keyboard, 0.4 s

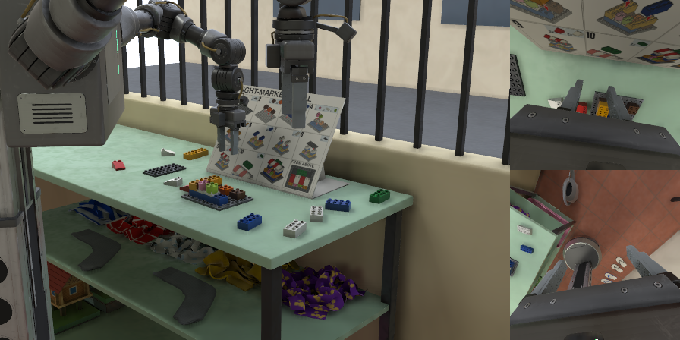R 63 197 1031, 0 100 0, 9 0 -100, 110. L -81 455 1820, -1 100 0, 68 0 -73, 44. Base. Camera 560, 0 27 96, 100 0 0

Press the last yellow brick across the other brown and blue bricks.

L> a71 f8 w59 q3
